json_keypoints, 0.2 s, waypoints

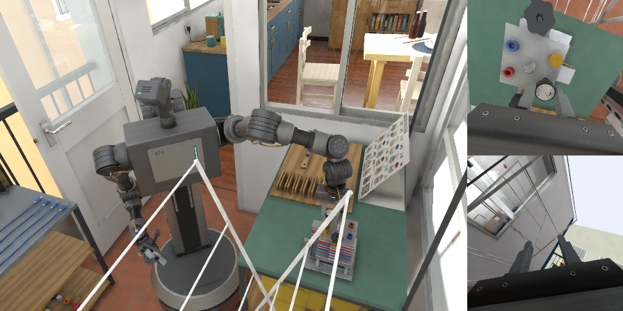R 344 -174 785, 81 19 55, -31 -67 68, 50. L 534 462 962, 0 0 -100, -60 -80 0, 34. Base. Camera 1220 -91 1862, -77 23 -59, 33 94 -6
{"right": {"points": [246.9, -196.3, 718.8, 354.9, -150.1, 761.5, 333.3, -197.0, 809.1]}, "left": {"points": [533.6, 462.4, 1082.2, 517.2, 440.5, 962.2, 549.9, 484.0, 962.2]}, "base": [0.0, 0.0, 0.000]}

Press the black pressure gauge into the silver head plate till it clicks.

{"right": {"points": [246.8, -195.9, 718.2, 354.8, -149.8, 760.9, 333.2, -196.7, 808.5]}, "left": {"points": [533.6, 462.5, 1076.6, 527.5, 454.3, 956.7, 539.8, 470.5, 956.6]}, "base": [-0.1, 0.0, 0.001]}
